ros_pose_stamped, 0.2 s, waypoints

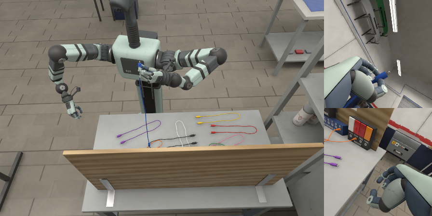R 403 -289 154, -11 41 -91, 97 26 0, 10, tips 14 24 91, 15 55 92, 5 37 63, -9 34 56. L 403 150 647, -4 -91 41, -89 -16 -43, 2, tips 14 -29 90, 15 -49 91, 5 -38 52, -9 -36 47. Base. Camera 1008 412 1247, -57 -16 -81, -23 97 -3
right_pose: {position: {x: 0.4035, y: -0.2891, z: 0.1541}, orientation: {x: -0.594, y: -0.775, z: -0.132, w: 0.172}}
right_gripper: {position: 0.0097}
right_thumb: {thumb_x: 0.0144, thumb_y: 0.0235, thumb_z: 0.0908}
right_index: {index_x: 0.0148, index_y: 0.0551, index_z: 0.0917}
right_middle: {middle_x: 0.0053, middle_y: 0.0366, middle_z: 0.0626}
right_ring: {ring_x: -0.0085, ring_y: 0.0339, ring_z: 0.0559}
left_pose: {position: {x: 0.4031, y: 0.1496, z: 0.6468}, orientation: {x: 0.268, y: -0.471, z: 0.711, w: 0.448}}
left_gripper: {position: 0.0016}
left_thumb: {thumb_x: 0.0145, thumb_y: -0.0294, thumb_z: 0.0900}
left_index: {index_x: 0.0152, index_y: -0.0495, index_z: 0.0914}
left_middle: {middle_x: 0.0053, middle_y: -0.0376, middle_z: 0.0525}
left_ring: {ring_x: -0.0086, ring_y: -0.0364, ring_z: 0.0469}
base: {forward: 0.0000, left: 0.0000, turn_left: 0.000}

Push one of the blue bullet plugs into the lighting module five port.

right_pose: {position: {x: 0.4035, y: -0.2888, z: 0.1542}, orientation: {x: -0.594, y: -0.775, z: -0.132, w: 0.173}}
right_gripper: {position: 0.0100}
right_thumb: {thumb_x: 0.0144, thumb_y: 0.0229, thumb_z: 0.0904}
right_index: {index_x: 0.0148, index_y: 0.0553, index_z: 0.0918}
right_middle: {middle_x: 0.0053, middle_y: 0.0364, middle_z: 0.0631}
right_ring: {ring_x: -0.0085, ring_y: 0.0338, ring_z: 0.0563}
left_pose: {position: {x: 0.4031, y: 0.1498, z: 0.6467}, orientation: {x: 0.268, y: -0.471, z: 0.711, w: 0.448}}
left_gripper: {position: 0.0000}
left_thumb: {thumb_x: 0.0168, thumb_y: -0.0467, thumb_z: 0.0791}
left_index: {index_x: 0.0192, index_y: -0.0324, index_z: 0.0794}
left_middle: {middle_x: 0.0053, middle_y: -0.0378, middle_z: 0.0531}
left_ring: {ring_x: -0.0086, ring_y: -0.0365, ring_z: 0.0468}
base: {forward: -0.0001, left: 0.0000, turn_left: 0.000}
